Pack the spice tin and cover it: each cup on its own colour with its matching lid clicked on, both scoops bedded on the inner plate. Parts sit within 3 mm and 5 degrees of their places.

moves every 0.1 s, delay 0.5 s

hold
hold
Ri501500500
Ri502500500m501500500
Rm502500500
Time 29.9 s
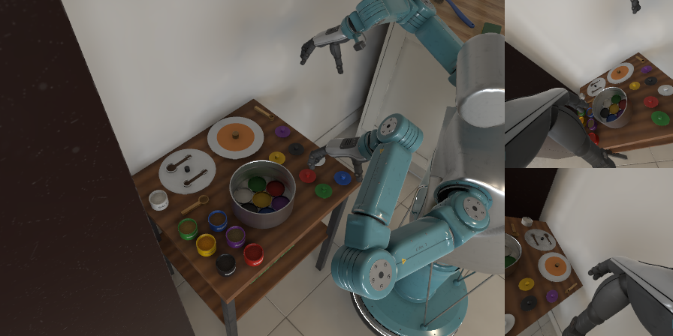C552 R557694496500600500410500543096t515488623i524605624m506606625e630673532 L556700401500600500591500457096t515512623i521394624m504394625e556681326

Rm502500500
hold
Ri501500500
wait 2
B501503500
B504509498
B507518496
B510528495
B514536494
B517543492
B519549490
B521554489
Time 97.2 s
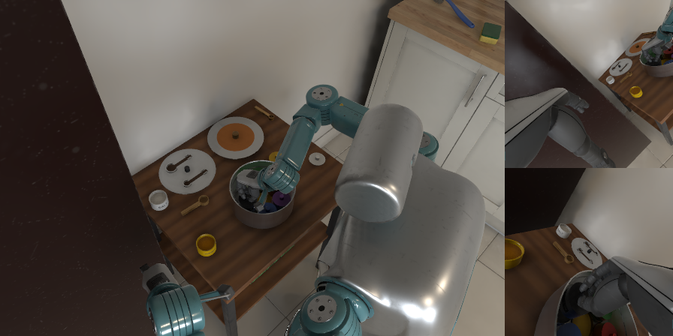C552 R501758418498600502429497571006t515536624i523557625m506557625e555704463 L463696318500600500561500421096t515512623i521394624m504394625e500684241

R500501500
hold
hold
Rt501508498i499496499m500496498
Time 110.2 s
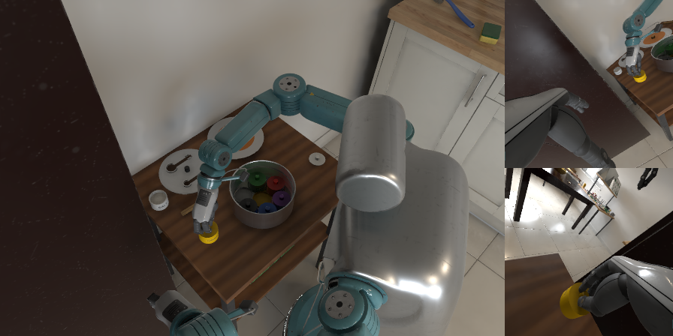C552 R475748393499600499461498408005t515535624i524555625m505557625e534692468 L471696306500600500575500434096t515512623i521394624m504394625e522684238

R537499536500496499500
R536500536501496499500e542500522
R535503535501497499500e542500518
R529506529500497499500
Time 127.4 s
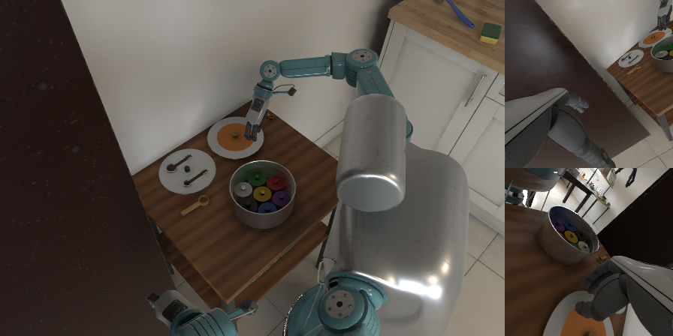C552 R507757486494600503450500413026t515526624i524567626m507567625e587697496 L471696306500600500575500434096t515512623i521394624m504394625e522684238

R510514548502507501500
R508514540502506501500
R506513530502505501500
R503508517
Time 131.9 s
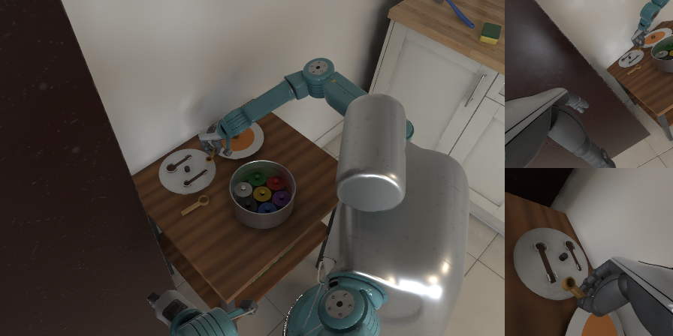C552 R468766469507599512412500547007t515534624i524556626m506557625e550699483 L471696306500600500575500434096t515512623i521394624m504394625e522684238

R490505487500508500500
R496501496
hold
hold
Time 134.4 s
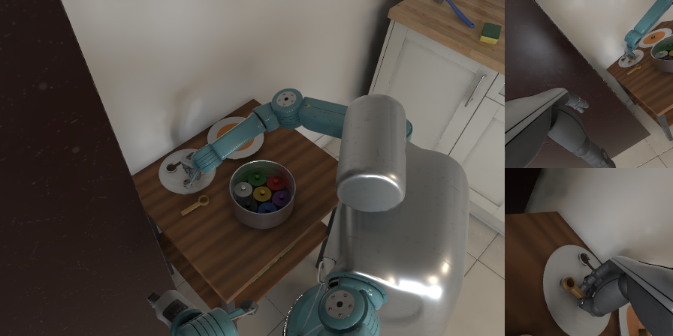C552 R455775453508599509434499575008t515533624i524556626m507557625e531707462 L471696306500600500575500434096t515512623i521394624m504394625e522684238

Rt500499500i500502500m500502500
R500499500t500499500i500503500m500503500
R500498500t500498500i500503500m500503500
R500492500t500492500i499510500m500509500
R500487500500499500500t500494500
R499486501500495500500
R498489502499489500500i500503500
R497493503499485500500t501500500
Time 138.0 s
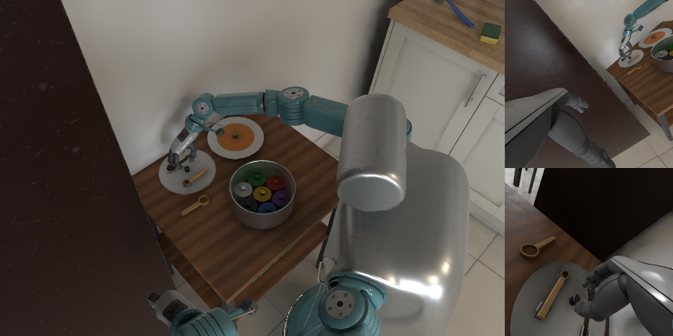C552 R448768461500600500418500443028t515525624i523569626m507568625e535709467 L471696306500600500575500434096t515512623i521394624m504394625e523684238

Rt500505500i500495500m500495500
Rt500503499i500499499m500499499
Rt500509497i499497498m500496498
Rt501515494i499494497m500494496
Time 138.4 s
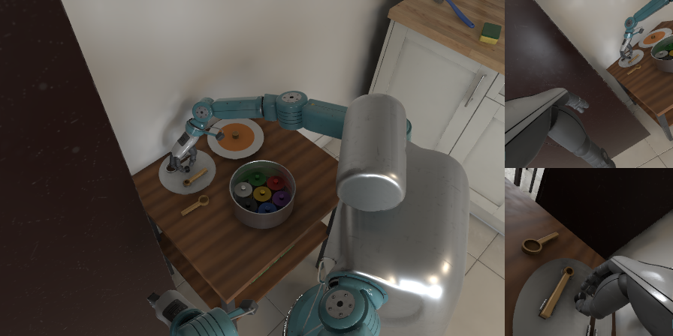C552 R448774460500600500418500443016t515530624i523561625m506563625e534712464 L471696306500600500575500434096t515512623i521394624m504394625e523684238

Rt501516494i498492497m499492496
Rt501516495
hold
Ri499492497m500492497
R500498500
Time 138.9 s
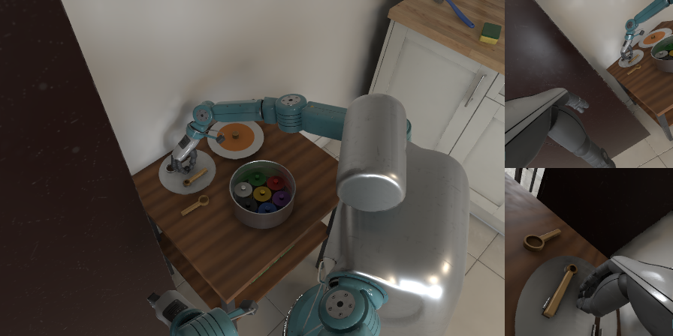C552 R448776461500600500418500443010t515534624i524558625m507560625e534713463 L471696306500600500575500434096t515512623i521394624m504394625e523684238

R500489500
R501478499
R507465497e514480525
R516457493500499500500
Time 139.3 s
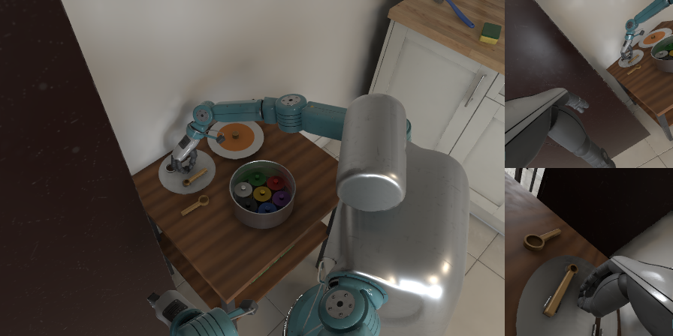C552 R448776461500600500418500443009t515534624i523558625m506559625e534713463 L471696306500600500575500434096t515512623i521394624m504394625e523684238

R527457488
R536463483
R543472479
R546479477
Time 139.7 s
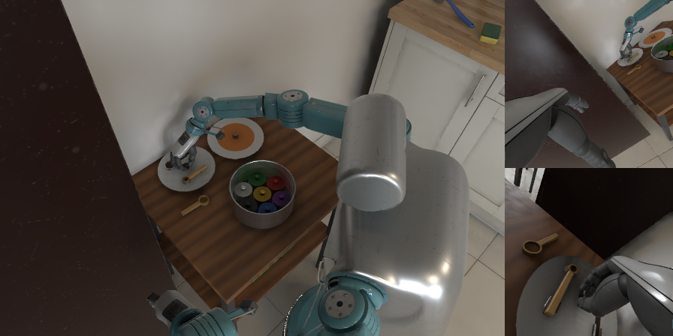C552 R449767460500600500418500443009t515534624i524557625m506560625e537708469 L471696306500600500575500434096t515512623i521394624m504394625e522684238

R548485477e535487521
R549489477500499500500e535489518
R550492476e534493515
R550494475499499499500e531495512
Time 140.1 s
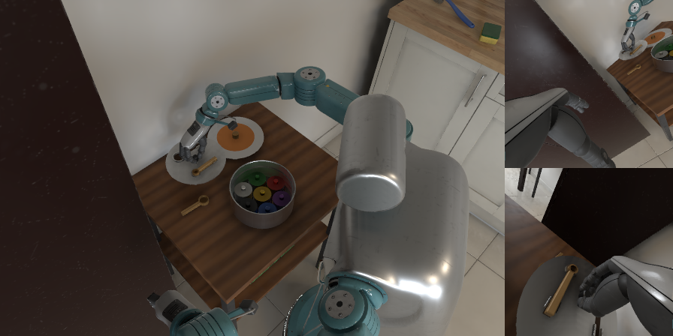C552 R463752453500600501418500443009t515534624i524557625m506560625e551700483 L471696306500600500575500434096t515512623i521394624m504394625e522684238

R550497476499499499500e529496509
R548500477
R539504481
R528508486
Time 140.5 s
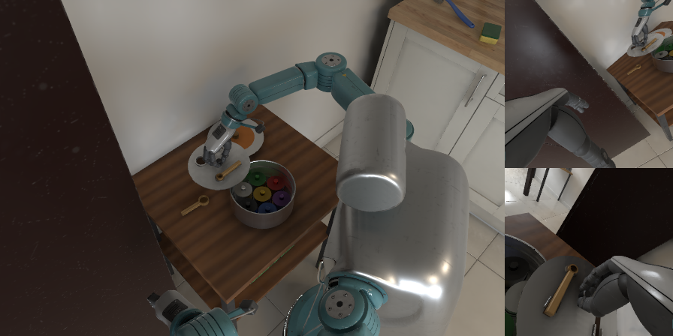C552 R483747443499600501419500442009t515534624i524557625m506560625e566695491 L471696306500600500575500434096t515512623i521394624m504394625e522684238

R514507493
hold
hold
R500499500
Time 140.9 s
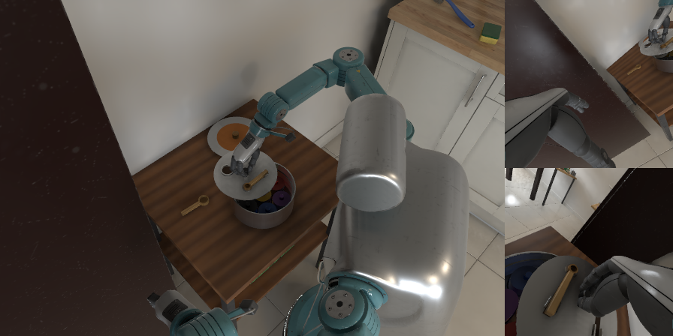C552 R503747434499600500419500441009t515534624i524557625m506560625e578695494 L471696306500600500575500434096t515512623i521394624m504394625e522684238

hold
R506501497
R516504492499499501500
R519506491
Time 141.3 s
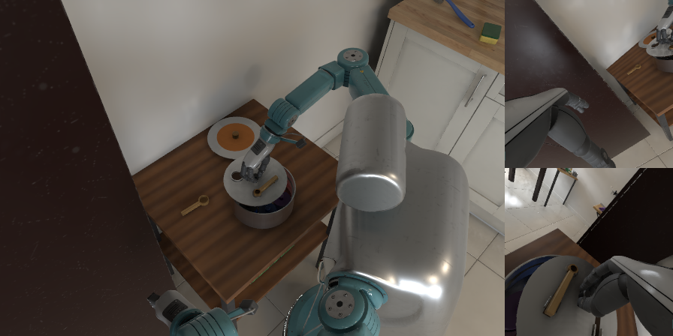C552 R507749432500600500419500441009t515534624i524557625m506560625e580696495 L471696306500600500575500434096t515512623i521394624m504394625e522684238

R511506495
R503506498
R500506500t502515495m500491496
R500505500
R500505500
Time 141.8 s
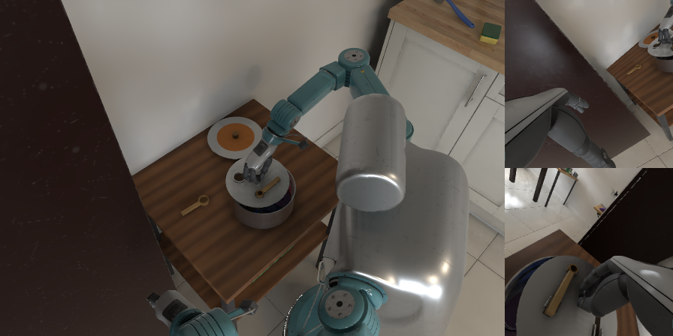C552 R510750430499600500419499441009t515534624i524557625m506560625e581696495 L471696306500600500575500434096t515512623i521394624m504394625e522684238

R499505500
R500506500
R500509500
R500512500
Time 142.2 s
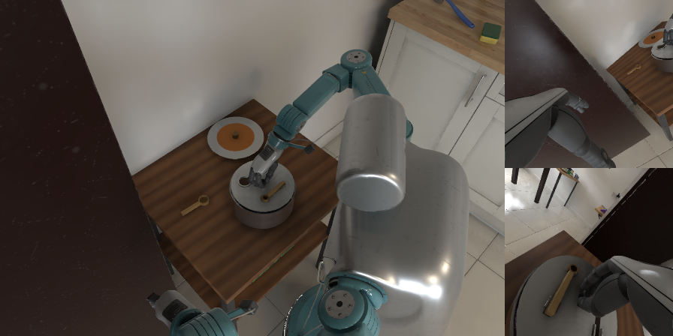C552 R513753429499600499420499441009t515534624i524557625m507560625e583698495 L471696306500600500575500434096t515512623i521394624m504394625e522684238

R500512500
R500511500
R500508500
hold
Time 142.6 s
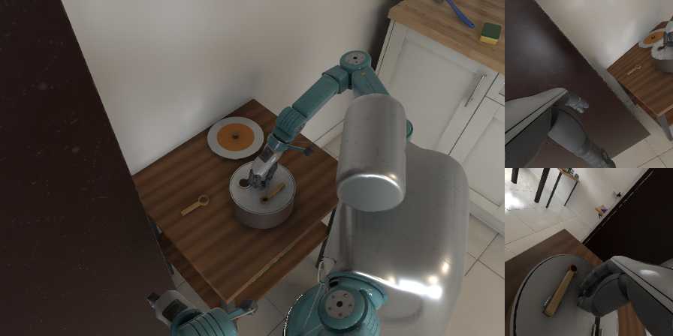C552 R513755429499600499420499441009t516534624i524557625m507559625e583699495 L471696306500600500575500434096t515512623i521394624m504394625e522684238

hold
hold
Rt501508498i499496499m499496498
R500499500t499500500i500499500m500499500
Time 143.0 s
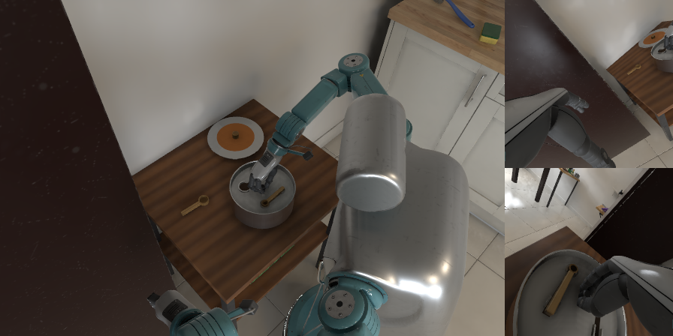C552 R512760429499600499420499440009t516534624i524557625m507559625e582701495 L471696306500600500575500434096t515512623i521394624m504394625e522684238

Rt500499500i500501500m500501500
R500499500t500499500i500502500m500502500
Rt500499500i500502500m500502500
R500497500t500498500i500503500m500503500
R500492500t500494500i500506500m500505500
R499487500500501500500t500495500i500506500
R494481499500506500500t500497500e494489500
R488478498500512500500e488490499
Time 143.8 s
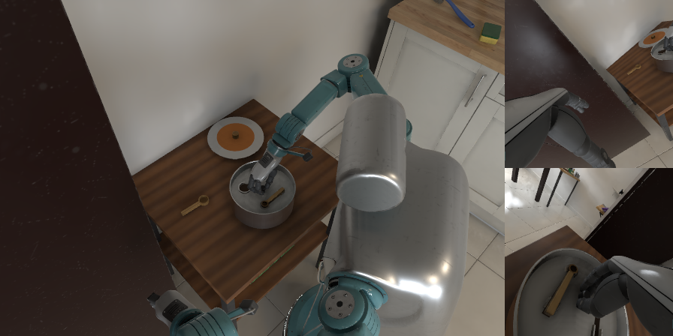C552 R512760429499600499420499441014t515532624i524559625m507562625e582701495 L471696306500600500575500434096t515512623i521394624m504394625e522684238

R480482498500517500500
R475489497500519500500
R471494497500519500500
R470497497500519500500
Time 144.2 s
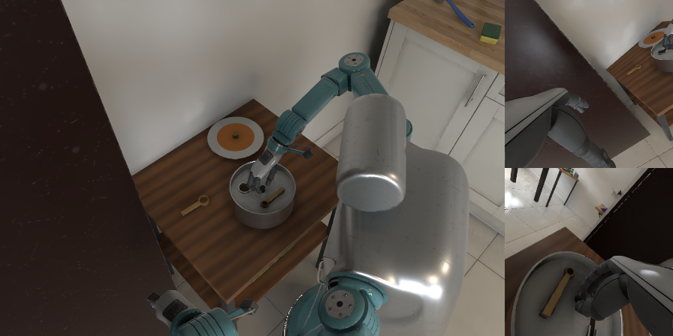C552 R512756429499600499419499442024t515527624i524565625m507566625e583700495 L471696306500600500575500434096t515512623i521394624m504394625e522684238

R470499497500520500500
R471500497500520500500
R471501497500520500500
R470502497500520500500
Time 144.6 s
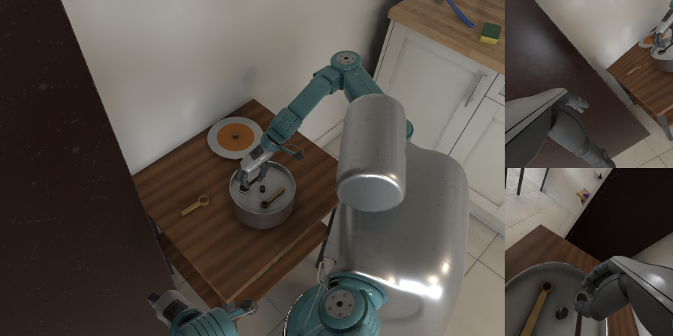C552 R501750428499600499406499467025t515527624i524566625m507567625e571698493 L471696306500600500575500434096t515512623i521394624m504394625e522684238

R470503497500519500500e469501481
R471504497501519500500
R471505497501519501500
R472507496500519501500
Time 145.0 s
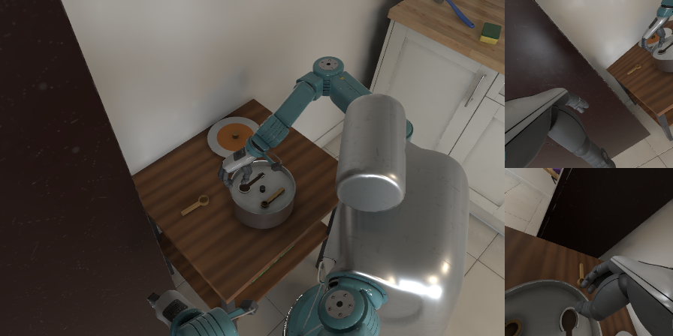C552 R489749427500600499400500496025t515527624i524566625m507567625e558700487 L471696306500600500575500434096t515512623i521394624m504394625e522684238

R472508497500520500500
R473510497500520500500
R474514497500519500500
R476517497500519500500
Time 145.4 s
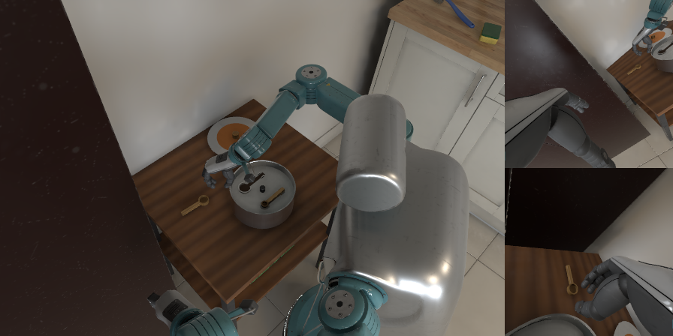C552 R476751426500600500403500524025t515527624i524566625m507567625e545701479 L471696306500600500575500434096t515512623i521394624m504394625e522684238

R479520498501519501500e481509471
R484524498501519501500e484510472
R489526499500519500500
R494525500500517500500
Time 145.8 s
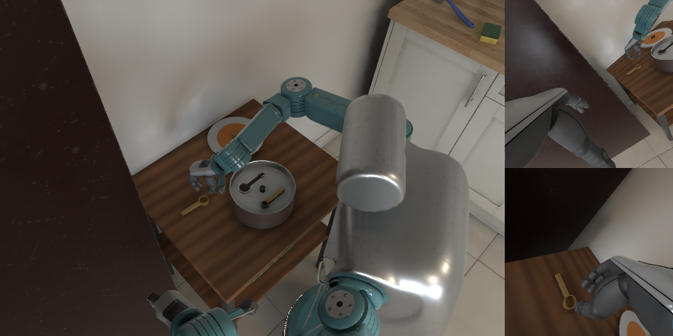C552 R465756424500600499414501551025t515527624i524566625m507567625e534705467 L471696306500600500575500434096t515512623i521394624m504394625e522684238

R498516500500510500500
R500505500501504501500
R500500500
R500500500500500500500
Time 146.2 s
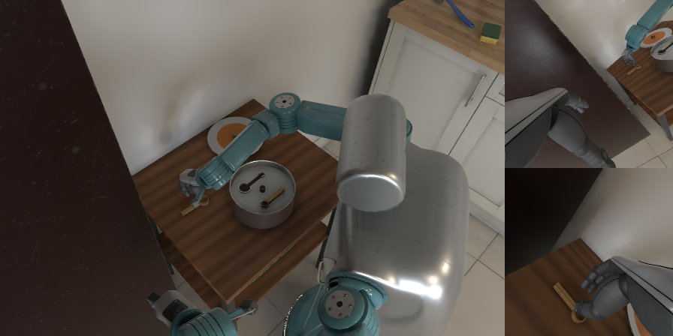C552 R457765424500600500432500573025t515527624i524566625m507567625e528709456 L471696306500600500575500434096t515512623i521394624m504394625e522684238

hold
hold
R499508501t500506500i499495500m500495500
R499516501500499500500
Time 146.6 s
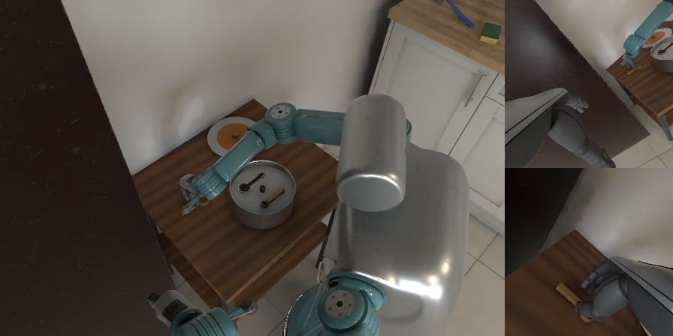C552 R457769424500600500439499580025t515527624i524566625m507567625e527712452 L471696306500600500575500434096t515512623i521394624m504394625e522684238

R499518500t500506500i500495500m500494500
R500514500t500505500i500495500m500494500
R500508500t500504500i500495500m500494500
R500503500t500505500i500495500m500494500
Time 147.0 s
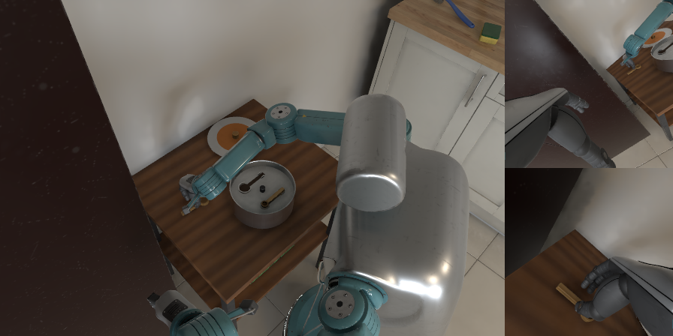C552 R457771424500600500439500579022t515528624i524565625m507566626e527712452 L471696306500600500575500434096t515512623i521394624m504394625e522684238

Rt500503499i500499500m500499499
Rt501507498i499498499m500498498
Rt501511496i499497498m499496497
R500500500t501511496i499496498
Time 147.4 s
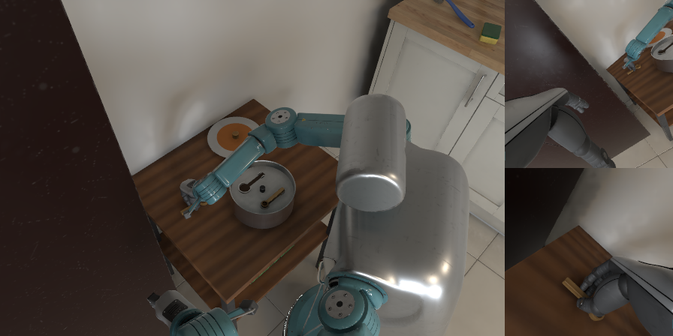C552 R456776424500600500439500579010t515534625i524559625m507559626e527715451 L471696306500600500575500434096t515512623i521394624m504394625e522684238

R500494500500497500500t501511497i499495499m499494498
R500486500500494500500i499494498m500494498
R501483500500488500500e503487515
R501484501500483500500
R502486501500481500500
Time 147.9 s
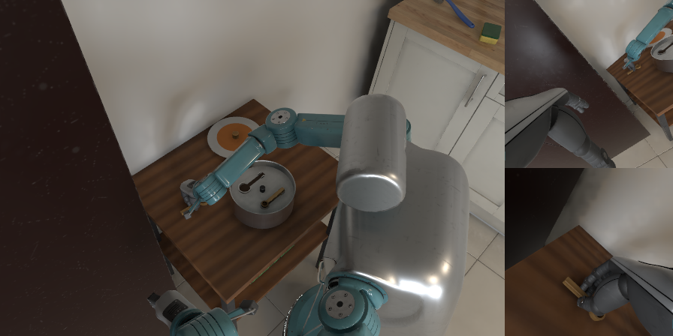C552 R456777424500600500439500579008t515535624i524559625m506558625e527716451 L471696306500600500575500434096t515512623i521394624m504394625e522684238

R502487501499481500500
R503487501500480500500
R503487501500480500500
R504487501500480500500
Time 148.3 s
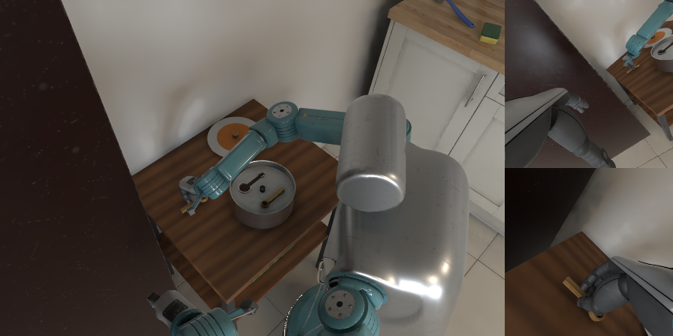C552 R457770424500600500426500568007t515535625i524558625m507557626e529711457 L471696306500600500575500434096t515512623i521394624m504394625e522684238

R505487501500481500500e511488517
R506487502500481500500
R506488502499480499500
R507489502499480499500
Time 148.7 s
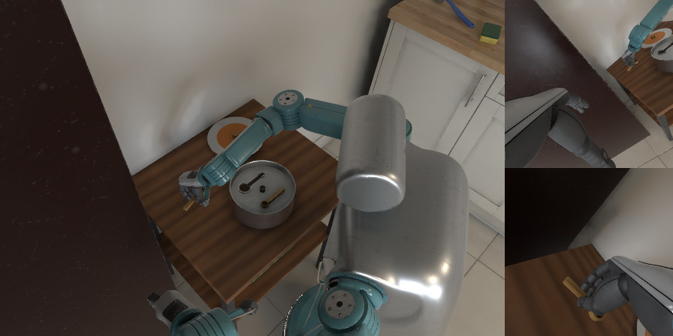C552 R458765424500600500410500544007t515535625i524558625m507557626e533708465 L471696306500600500575500434096t515512623i521394624m504394625e522684238

R508490502500481500500
R509490503500481500500
R510491503500480500500
R510492504500480500500
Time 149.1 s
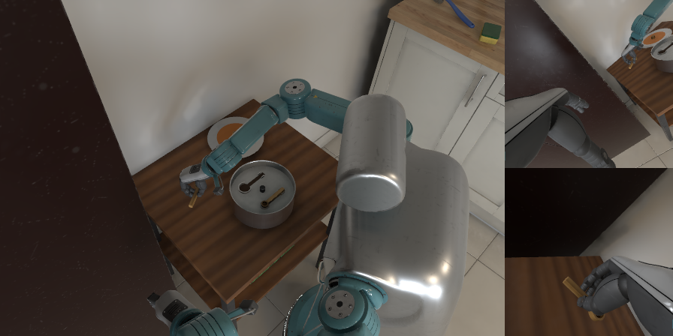C552 R460760425500600500402500520007t515535625i524558625m507557626e536704470 L471696306500600500575500434096t515512623i521394624m504394625e522684238

R511493503500481500500
R512494503500481500500e512493510
R512495504500480499500e511493509
R512496504500480499500e510496508
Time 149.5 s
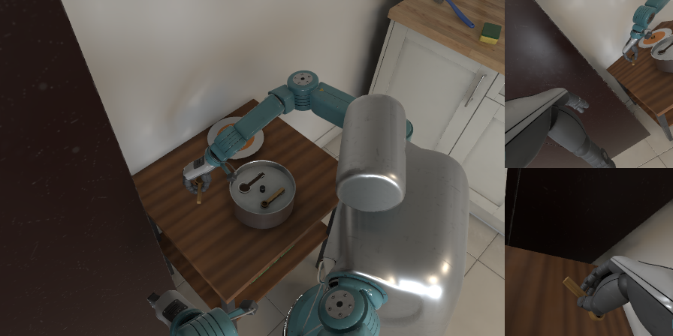C552 R464755426500600500401500487007t515535625i524558625m507557626e543701477 L471696306500600500575500434096t515512623i521394624m504394625e522684238

R512497504500480500500e510499507
R513497504500480500500
R513498504500480500500
R513500504500481499500
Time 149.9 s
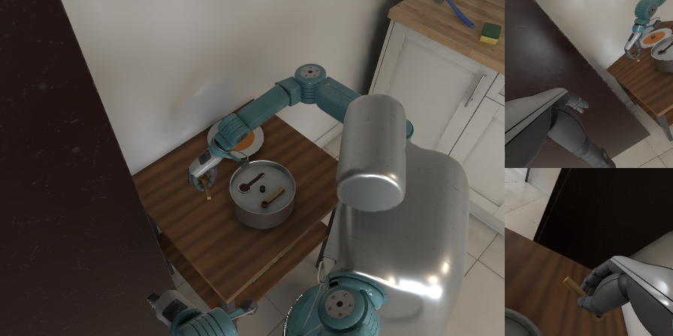C552 R469753427500600500409500459007t515535625i524558625m507557626e548699482 L471696306500600500575500434096t515512623i521394624m504394625e522684238

R513499504500481500500
R513499504500480500500
R513499504500480500500
R513500504500480500500
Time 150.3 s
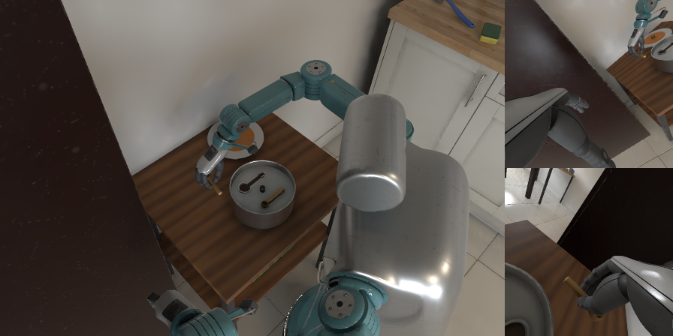C552 R474751429500600500424500435007t515535625i524558625m507557626e552699484 L471696306500600500575500434096t515512623i521394624m504394625e522684238

R513499504500480500500
R513499503500480499500
R512499503500480500500
R513500504500480500500e497499499
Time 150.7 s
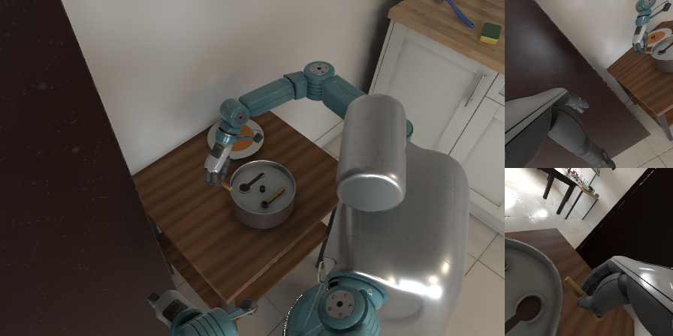C552 R480751431500600500446500416007t515535625i524558625m507557626e554701485 L471696306500600500575500434096t515512623i521394624m504394625e522684238

R513500504501481500500
R513500504501481500500
R513500504500480500500
R513500504500480499500
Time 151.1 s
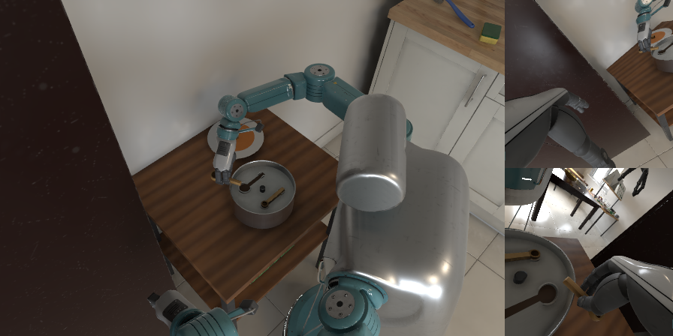C552 R485751432500600500469500405007t515535625i524558625m507557626e554702485 L471696306500600500575500434096t515512623i521394624m504394625e522684238

R512500504500482499500
R507500502500489500500
hold
Rt501511496i499496499
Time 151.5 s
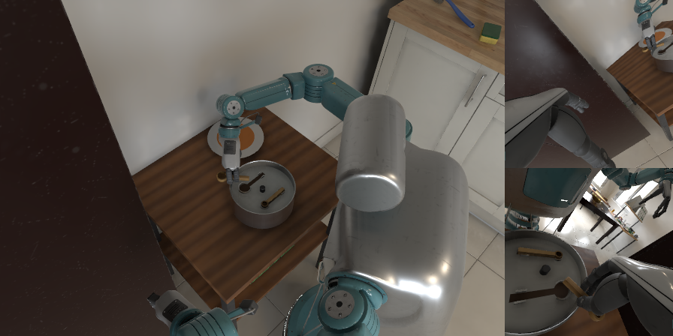C552 R490751434500600500497500400007t515535625i524558625m507557626e553702484 L471696306500600500575500434096t515512623i521394624m504394625e522684238

hold
hold
R506501502500492500500
R511501503500483500500
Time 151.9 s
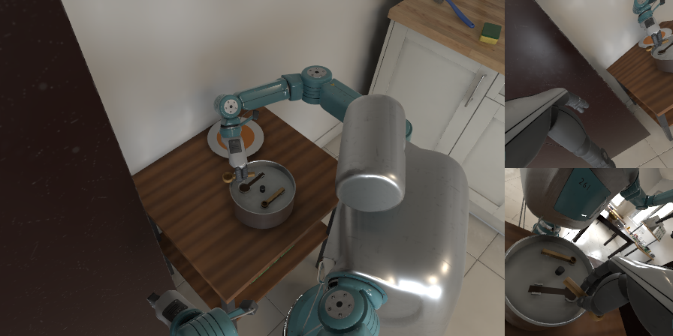C552 R494751435500600500518500402007t515535625i524558625m507557626e552703484 L471696306500600500575500434096t515512623i521394624m504394625e522684238

R513501503500480500500e495497497
R513502504501480499500
R513503504501481499500
R512504503500481500500
